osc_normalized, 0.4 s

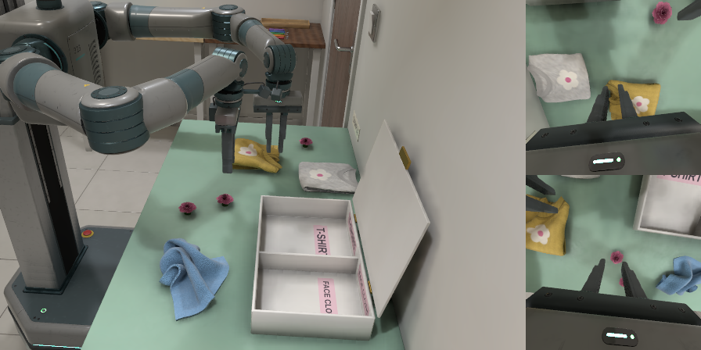R 550 -231 123, 0 0 -100, -1 -100 0, 39. L 666 -78 92, 0 -1 -100, -100 -10 0, 23. Base. Camera 659 -1222 723, -2 84 -54, 100 4 4

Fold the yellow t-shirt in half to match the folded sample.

[0.000, 0.000, 0.000, 0.000, 0.000, 0.000, 0.39, -0.003, 0.134, -0.009, -0.008, 0.022, 0.402, 0.60, 0.000, 0.000, 0.000]
